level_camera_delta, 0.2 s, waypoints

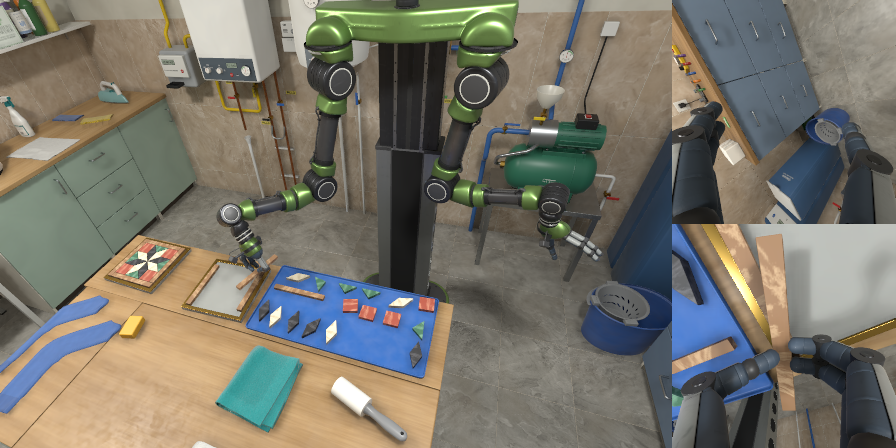R -369 970 913, -2 100 -1, -79 -1 61, 9, tips 0 -13 129, 12 13 131, -12 13 131. L 686 921 848, 59 71 -38, -39 66 64, 126, tips 0 75 145, 12 -74 147, -12 -74 147. Base. Camera 1874, -6 65 76, 100 9 0

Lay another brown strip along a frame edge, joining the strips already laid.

R470501522501546498491t500508495i500494497m500493497 L500500500 B500500500
